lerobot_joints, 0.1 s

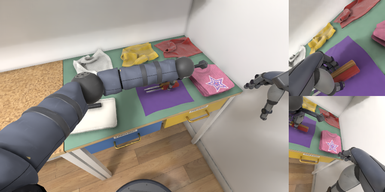R joints 20 82 -5 138 -112 82 -131, 414 -319 995, 0 0 -100, 100 0 0, 96, tips 15 -12 123, 21 106 124, 4 106 125, -13 107 122, -28 104 102. L joints 71 -1 -82 72 32 -94 93, 599 -63 842, 0 0 -100, -92 -40 0, 30, tips 15 -22 124, 21 -67 126, 4 -67 125, -12 -67 121, -28 -64 109. Torso joints 642. Base. Head 5 52. Camera 125 6 1346, 61 5 -79, 9 -100 0
{"right_j1.pos": 20.0, "right_j2.pos": 81.7, "right_j3.pos": -4.8, "right_j4.pos": 137.9, "right_j5.pos": -111.8, "right_j6.pos": 81.6, "right_j7.pos": -131.3, "right_grip.pos": 100, "right_thumb_x.pos": 14.9, "right_thumb_y.pos": -12.0, "right_thumb_z.pos": 123.1, "right_index_x.pos": 21.1, "right_index_y.pos": 105.6, "right_index_z.pos": 124.2, "right_middle_x.pos": 3.9, "right_middle_y.pos": 106.3, "right_middle_z.pos": 125.3, "right_ring_x.pos": -12.6, "right_ring_y.pos": 106.7, "right_ring_z.pos": 121.6, "right_little_x.pos": -28.2, "right_little_y.pos": 104.3, "right_little_z.pos": 102.2, "left_j1.pos": 70.7, "left_j2.pos": -1.4, "left_j3.pos": -82.1, "left_j4.pos": 71.9, "left_j5.pos": 32.0, "left_j6.pos": -94.4, "left_j7.pos": 92.9, "left_grip.pos": 32, "left_thumb_x.pos": 14.9, "left_thumb_y.pos": -21.9, "left_thumb_z.pos": 124.5, "left_index_x.pos": 21.1, "left_index_y.pos": -67.0, "left_index_z.pos": 125.6, "left_middle_x.pos": 4.1, "left_middle_y.pos": -67.4, "left_middle_z.pos": 124.8, "left_ring_x.pos": -12.5, "left_ring_y.pos": -67.3, "left_ring_z.pos": 121.4, "left_little_x.pos": -27.7, "left_little_y.pos": -63.5, "left_little_z.pos": 109.5, "t1.pos": 641.8, "forward.pos": 0.0, "left.pos": 0.0, "turn_left.pos": 0.0, "pan.pos": 4.9, "tilt.pos": 51.9}

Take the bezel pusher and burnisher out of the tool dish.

{"right_j1.pos": 20.1, "right_j2.pos": 81.7, "right_j3.pos": -4.9, "right_j4.pos": 137.9, "right_j5.pos": -111.8, "right_j6.pos": 81.7, "right_j7.pos": -131.3, "right_grip.pos": 100, "right_thumb_x.pos": 14.9, "right_thumb_y.pos": -12.0, "right_thumb_z.pos": 123.1, "right_index_x.pos": 21.1, "right_index_y.pos": 105.6, "right_index_z.pos": 124.3, "right_middle_x.pos": 3.9, "right_middle_y.pos": 106.3, "right_middle_z.pos": 125.3, "right_ring_x.pos": -12.6, "right_ring_y.pos": 106.7, "right_ring_z.pos": 121.6, "right_little_x.pos": -28.2, "right_little_y.pos": 104.3, "right_little_z.pos": 102.2, "left_j1.pos": 71.5, "left_j2.pos": -2.0, "left_j3.pos": -84.8, "left_j4.pos": 70.2, "left_j5.pos": 33.8, "left_j6.pos": -92.4, "left_j7.pos": 94.9, "left_grip.pos": 16, "left_thumb_x.pos": 15.4, "left_thumb_y.pos": -48.8, "left_thumb_z.pos": 116.9, "left_index_x.pos": 20.3, "left_index_y.pos": -51.6, "left_index_z.pos": 120.8, "left_middle_x.pos": 4.4, "left_middle_y.pos": -59.3, "left_middle_z.pos": 121.8, "left_ring_x.pos": -12.0, "left_ring_y.pos": -64.3, "left_ring_z.pos": 120.7, "left_little_x.pos": -27.6, "left_little_y.pos": -63.5, "left_little_z.pos": 109.5, "t1.pos": 641.5, "forward.pos": 0.0, "left.pos": 0.0, "turn_left.pos": 0.0, "pan.pos": 4.9, "tilt.pos": 51.9}
